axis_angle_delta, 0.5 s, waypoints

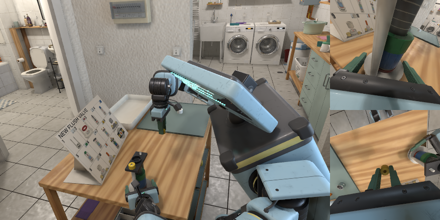R 412 -183 1019, 0 0 -100, 28 96 0, 23. L 507 -22 842, 29 -91 -31, -95 -31 1, 99. Base. Camera 327 641 1553, 7 -88 -47, -100 -5 -6

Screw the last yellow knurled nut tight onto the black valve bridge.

right position: 4.7 6.9 2.1; rotation: 0.02 -0.01 1.00 21.7; gripper: 1.3
left position: 0.0 0.0 -0.5; rotation: 0.97 0.23 -0.10 0.5; gripper: 8.8
base: 0.0 0.0 0.0
